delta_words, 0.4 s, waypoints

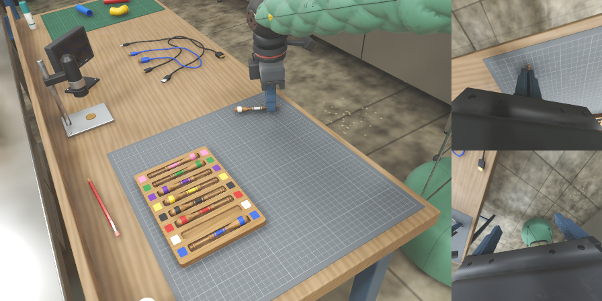R 123 277 1068, 0 100 0, 27 0 96, 110. L 58 488 705, 0 100 0, 2 0 -100, 3. Camera 501, -6 66 75, 100 9 0

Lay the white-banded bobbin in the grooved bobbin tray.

R right 0 tipaway 0 L left 1 up 12 near 1 close 3
